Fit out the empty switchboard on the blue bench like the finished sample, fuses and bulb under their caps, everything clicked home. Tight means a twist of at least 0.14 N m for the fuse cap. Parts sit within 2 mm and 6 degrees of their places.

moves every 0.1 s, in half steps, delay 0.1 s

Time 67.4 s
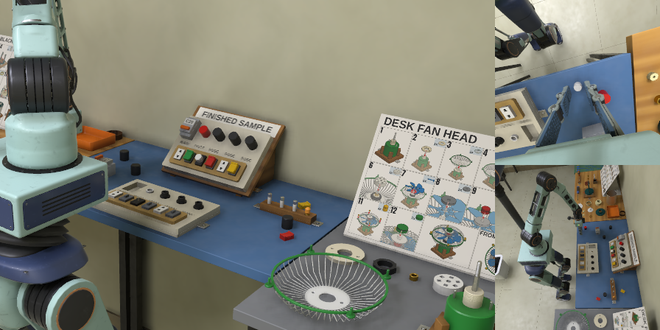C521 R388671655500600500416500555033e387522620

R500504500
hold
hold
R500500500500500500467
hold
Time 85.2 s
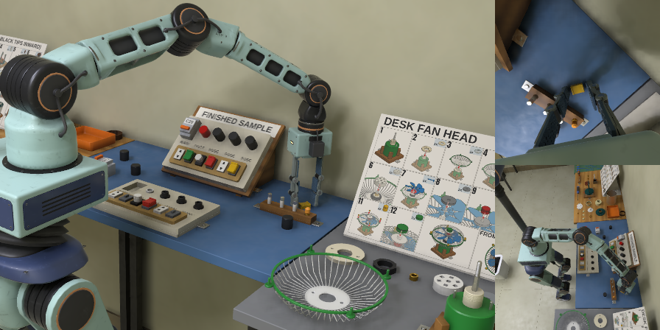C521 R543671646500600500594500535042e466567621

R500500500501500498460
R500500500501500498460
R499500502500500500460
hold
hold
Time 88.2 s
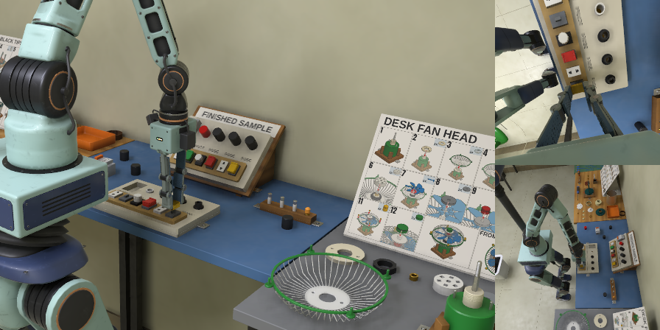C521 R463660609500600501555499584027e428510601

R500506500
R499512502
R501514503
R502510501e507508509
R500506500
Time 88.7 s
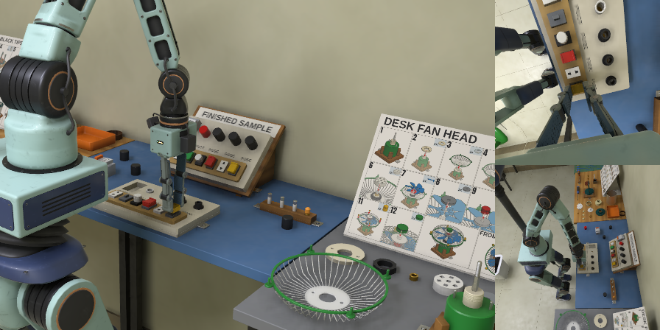C521 R463662610500600501555499584027e430512603

R497504501
R497504501
R498502499
R501502498
R502502496
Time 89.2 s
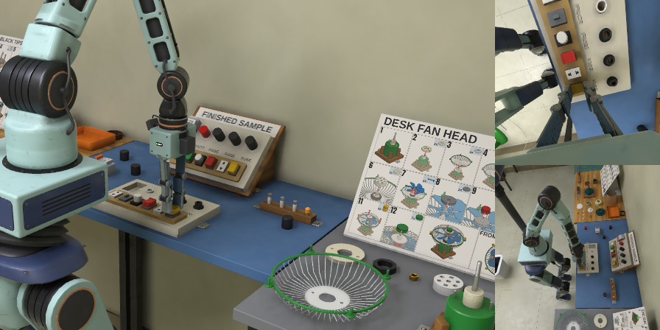C521 R463663610500600501555499584027e430512603

R501506498
R499512502
R499516502
R499518502
hold
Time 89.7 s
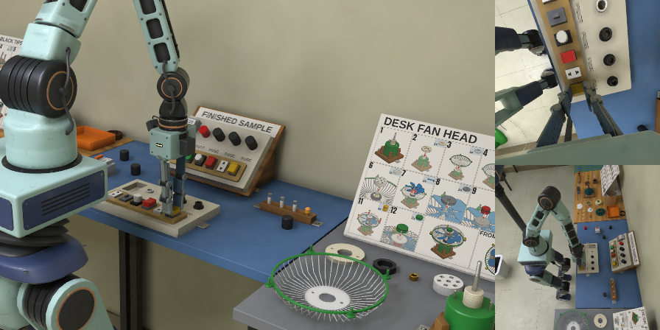C521 R463663609500600501555499584027e431512603

hold
R500506500
R500496500
R500494500
hold
hold
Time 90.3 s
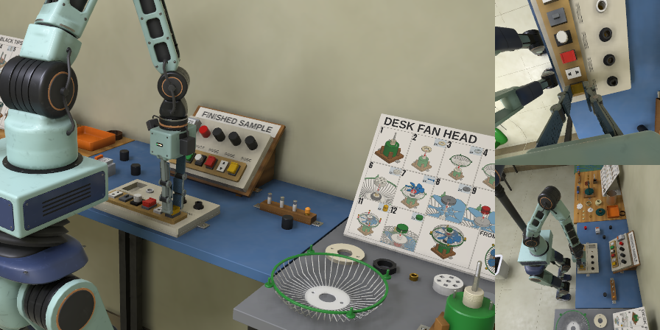C521 R463663610500600501555499584027e430512603

R500496500500500500515
hold
hold
hold
R500498500
R499484502
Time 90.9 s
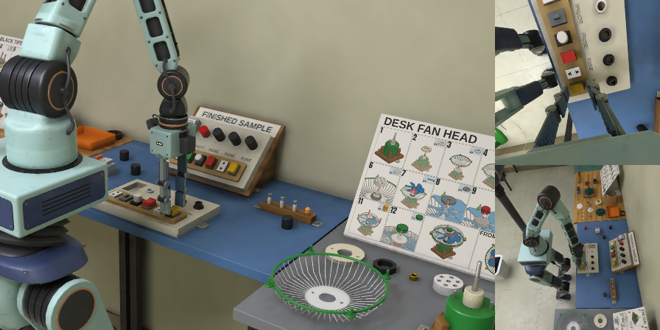C521 R463662610500600501555499584042e430512603

R496470509
R481470535498498499500
R464480565499496497500
R454490585497492497500
R452496590497488497500
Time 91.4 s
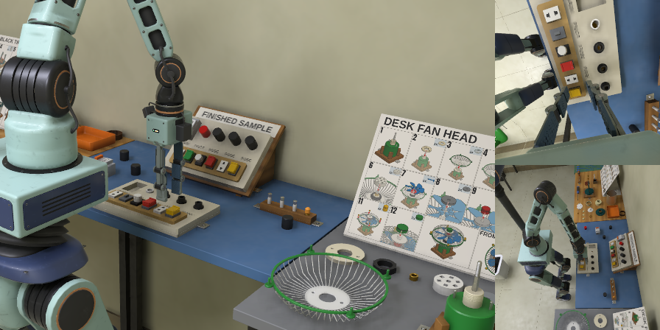C521 R457656619501600500553499585042e416510605

R452498590499488497500
R451500592499486497500
R450500590499484497500
R449500591499486497500
R451500592502486496500
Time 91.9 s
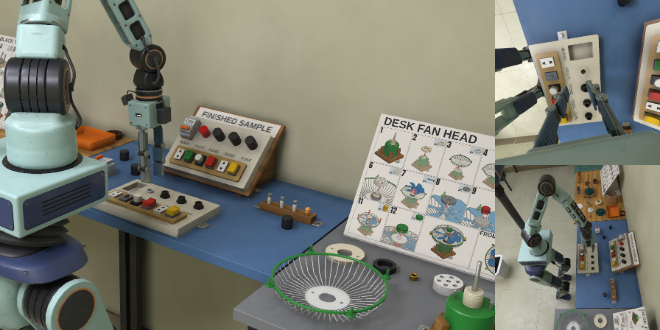C521 R444656644504600498541500591042e400515614

R451500592502484496500
R451500592499484497500
R453500593499486497500
R456500594501486498500
R465500594502486496500
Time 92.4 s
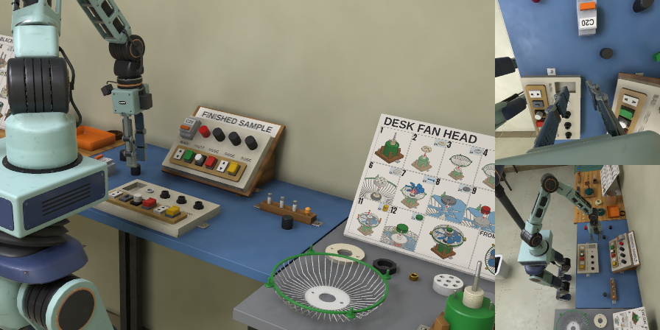C521 R431655669508600497528500596042e389524622

R483500599502484496500
R504500599502484496500
R530500599501486498500
R548500592501486498500
R562500586502484496500
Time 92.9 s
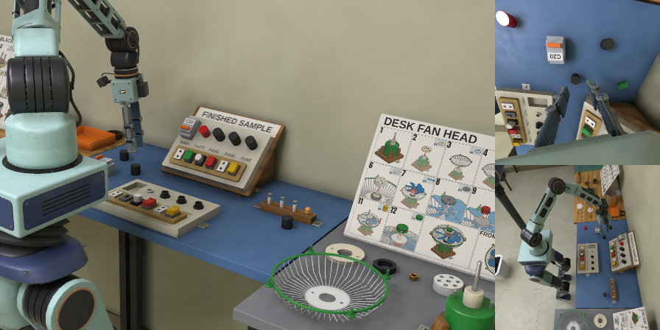C521 R431655695512599498515500599042e391538634

R566502582502486496500
R566504580503488499500
R564508576503492499500
R550514558503496499500
R531520539
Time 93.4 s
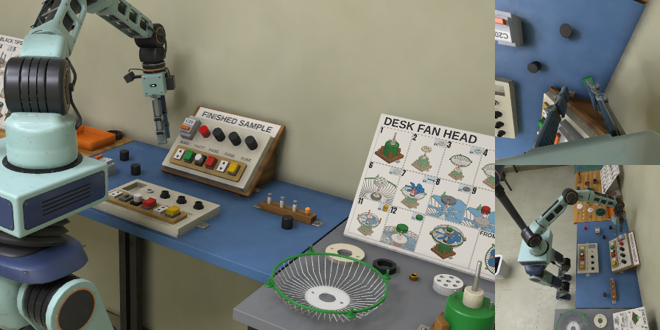C521 R448656716514599499504501600042e406557643

R516514520
hold
hold
hold
R499514502500498500500
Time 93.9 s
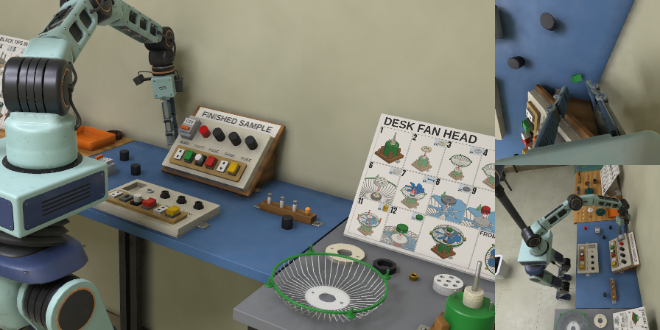C521 R451658720514599500504500600042e408560644

R499530502
R497544501500498500500
R497548501502498501500
R498546499
R500536500500498500500
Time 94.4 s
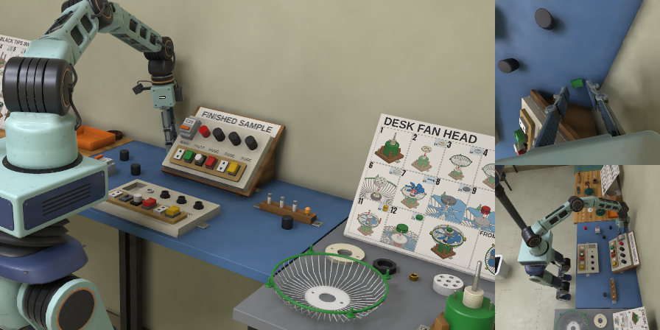C521 R450668720514599500502500600042e409566646

R500520500
hold
hold
hold
R499500502500500500460
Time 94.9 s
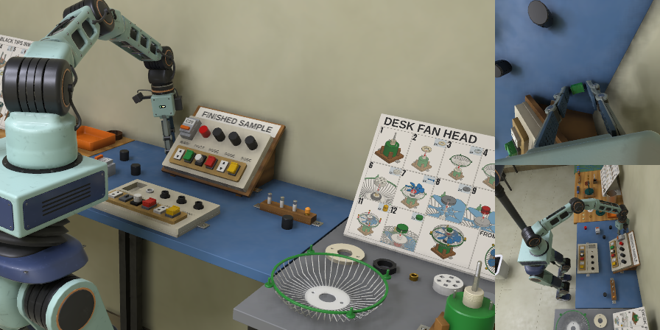C521 R450672720514599500501500600042e409568646

R500500500500500500460
R500500500500500500460
hold
hold
hold
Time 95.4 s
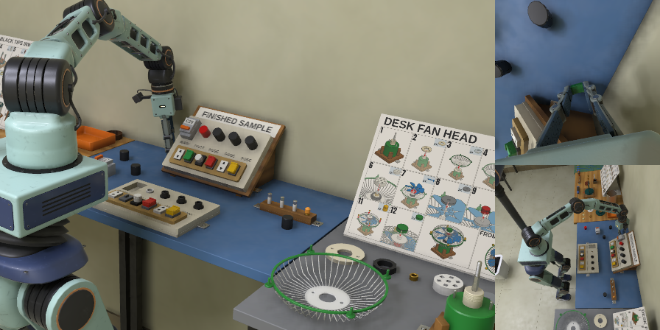C521 R450671720514599500501500600028e409568646

R501496498
R501476498
R496452494500502500500
R483432473500508500500e466436484
R467428449500512500500
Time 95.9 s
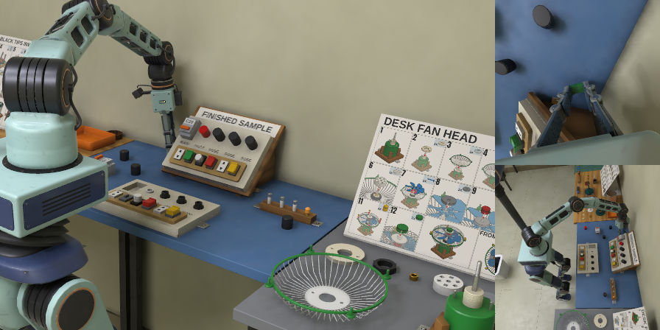C521 R450665719514599500503499600027e406559644

R452446428498516499500
R446470412498518499500
R444490405497520501500
R446496402497520501500
R455500399496520500500
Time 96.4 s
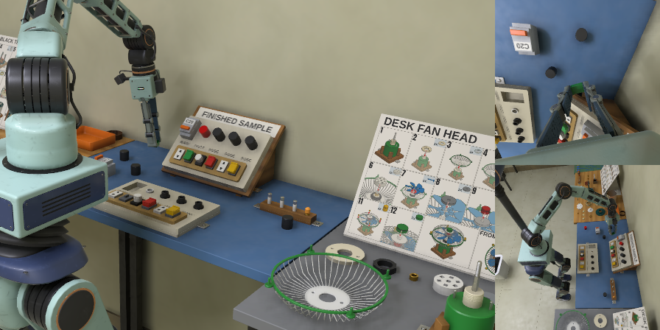C521 R436655698513599499519498598027e391537632

R466502395496520498500
R479502394498520499500
R490500390497522501500
R498500391497522501500
R502502390497520501500
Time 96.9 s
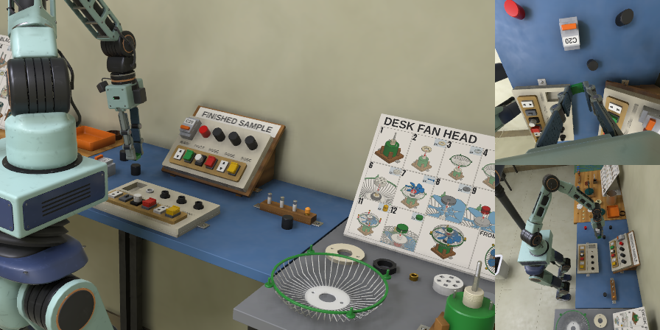C521 R430655669512599496537499593027e385523620

R505500389498520499500
R507500390498520499500
R506504392497516501500
R507510395497512501500
R506518418498508499500
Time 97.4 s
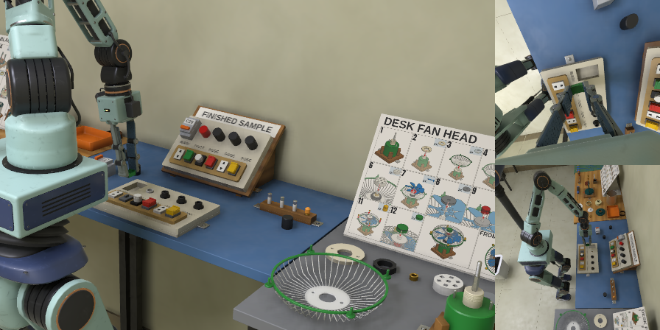C521 R431656639511599494552500585027e389513609

R503522447498504499500
R500516474
hold
hold
hold
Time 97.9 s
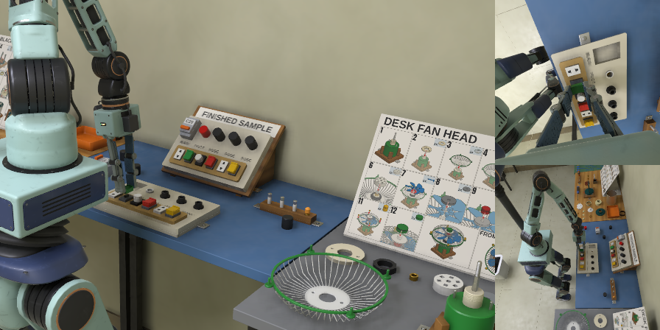C521 R432660629511599493555500584027e391513610

hold
R500508500
R499514502
R501514503
R502510501
R500506500
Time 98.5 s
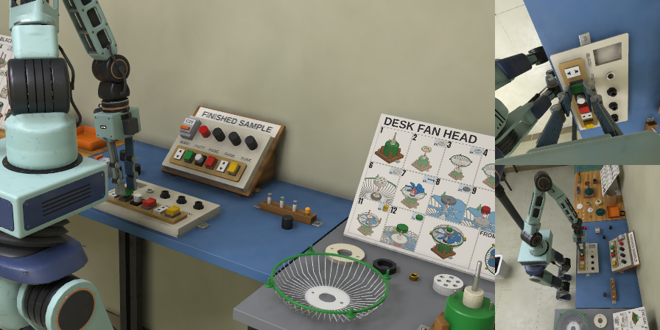C521 R432662629511599493555500584027e392515612

R497504501
hold
R498504499
R499502497
R501502498
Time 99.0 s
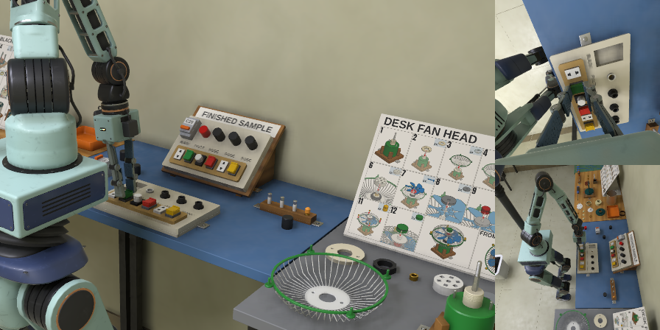C521 R431663629511599493555500584027e392515613

R502506501
R502512501
R499514502
R499516502
R500516500
